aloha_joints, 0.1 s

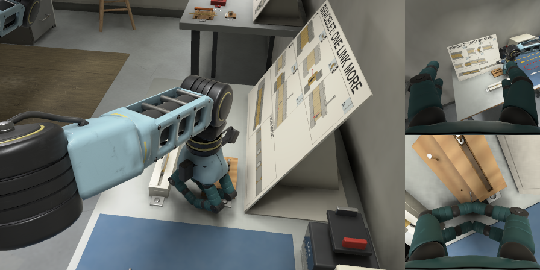R joints 105 16 -113 76 -71 76 -78, 531 -57 3, 0 0 -100, 68 -73 1, 0, tips 19 -5 108, 19 6 109, -19 6 108, -19 -6 108. L joints 16 75 50 126 105 -80 94, 386 309 393, 84 -46 -30, -51 -85 -15, 112, tips 19 66 131, 19 -66 131, -19 -66 131, -19 66 131. Torso joints 592. Base. Camera 461 -543 527, 11 79 -60, 99 -11 3
[0.279, 1.306, 0.873, 2.202, 1.827, -1.394, 1.640, 1.00, 0.019, 0.066, 0.131, 0.019, -0.066, 0.131, -0.019, -0.066, 0.131, -0.019, 0.066, 0.131, 1.828, 0.273, -1.967, 1.320, -1.248, 1.327, -1.359, 0.00, 0.019, -0.005, 0.108, 0.019, 0.006, 0.109, -0.019, 0.006, 0.108, -0.019, -0.006, 0.108, 0.592, 0.000, 0.000, 0.000]

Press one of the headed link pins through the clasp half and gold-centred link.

[0.279, 1.307, 0.873, 2.201, 1.827, -1.394, 1.639, 1.00, 0.019, 0.066, 0.131, 0.019, -0.066, 0.131, -0.019, -0.066, 0.131, -0.019, 0.066, 0.131, 1.829, 0.271, -1.965, 1.313, -1.245, 1.332, -1.362, 0.00, 0.019, -0.003, 0.108, 0.019, 0.002, 0.106, -0.019, 0.003, 0.106, -0.019, -0.003, 0.106, 0.592, 0.000, 0.000, 0.000]
